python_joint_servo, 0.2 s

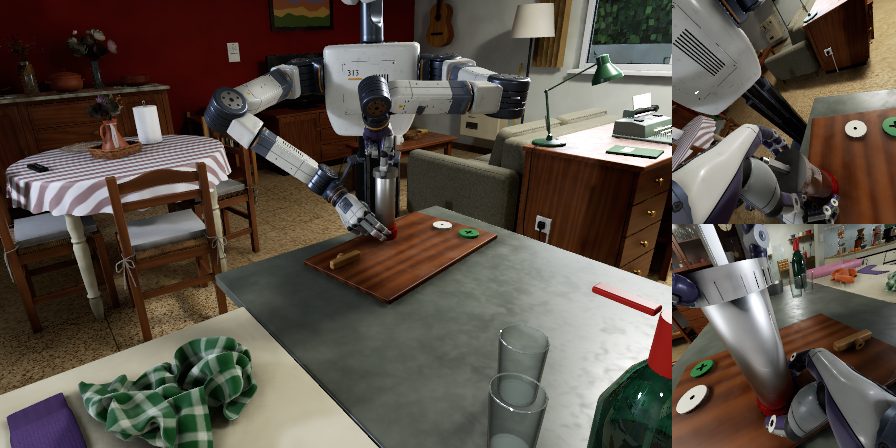R joints 81 26 -133 115 154 36 -9, 399 65 35, -19 72 -67, 97 25 0, 57, tips 15 10 124, 24 82 125, 6 82 125, -10 43 56, -22 41 51. L joints 83 26 -84 98 121 -103 -102, 396 71 205, 0 0 -100, 100 0 0, 57, tips 15 -9 124, 24 -81 125, 6 -81 125, -10 -43 56, -22 -42 51. Torso joints 716. Base. Camera 1546 171 519, -91 -19 -37, -19 98 -4
right.servo_j([1.419, 0.446, -2.322, 1.999, 2.688, 0.627, -0.151])
right.gripper.move(0.057)
right.move_thumb(0.015, 0.010, 0.124)
right.move_index(0.024, 0.082, 0.125)
right.move_middle(0.006, 0.082, 0.125)
right.move_ring(-0.010, 0.043, 0.056)
right.move_little(-0.022, 0.041, 0.051)
left.servo_j([1.455, 0.447, -1.475, 1.711, 2.105, -1.806, -1.785])
left.gripper.move(0.057)
left.move_thumb(0.015, -0.009, 0.124)
left.move_index(0.024, -0.081, 0.125)
left.move_middle(0.006, -0.081, 0.125)
left.move_ring(-0.010, -0.043, 0.056)
left.move_little(-0.022, -0.042, 0.051)
torso.move(0.716)
base.move(0.000, 0.000, 0.000)

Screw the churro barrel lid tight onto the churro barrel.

right.servo_j([1.415, 0.447, -2.320, 1.998, 2.681, 0.628, -0.152])
right.gripper.move(0.042)
right.move_thumb(0.016, 0.054, 0.112)
right.move_index(0.022, 0.059, 0.120)
right.move_middle(0.006, 0.061, 0.120)
right.move_ring(-0.010, 0.042, 0.056)
right.move_little(-0.021, 0.041, 0.052)
left.servo_j([1.455, 0.446, -1.474, 1.711, 2.104, -1.811, -1.792])
left.gripper.move(0.045)
left.move_thumb(0.015, -0.008, 0.124)
left.move_index(0.024, -0.083, 0.126)
left.move_ring(-0.010, -0.042, 0.056)
left.move_little(-0.021, -0.041, 0.051)
